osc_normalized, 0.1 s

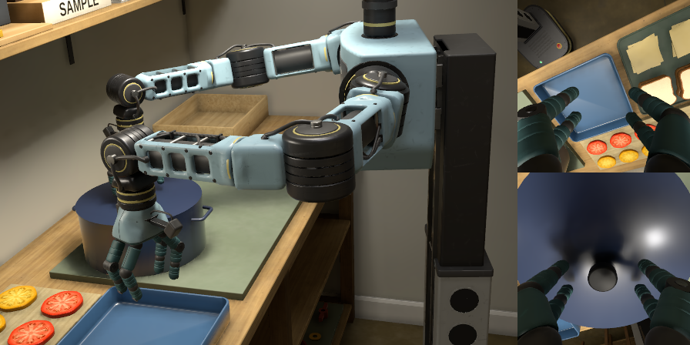R 590 -81 179, 0 0 -100, -55 -84 0, 86, tips 18 -51 131, 19 51 131, -19 50 131, -19 -51 131. L 450 389 209, 0 0 -100, 59 81 0, 61, tips 19 38 131, 19 -39 131, -19 -39 131, -19 38 131. Base. Camera 142 1362 777, 11 -92 -37, -99 -9 -6

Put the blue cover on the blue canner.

[-0.002, -0.007, 0.079, 0.000, 0.000, 0.000, -0.53, 0.000, 0.000, 0.000, 0.000, 0.000, 0.000, 0.000, 0.000, 0.000, 0.000, 0.000, 0.000, 0.000, 0.000, 0.000, 0.000, 0.000, 0.000, -0.10, 0.000, 0.000, 0.000, 0.000, 0.000, 0.000, 0.000, 0.000, 0.000, 0.000, 0.000, 0.000, 0.000, 0.000, 0.000]
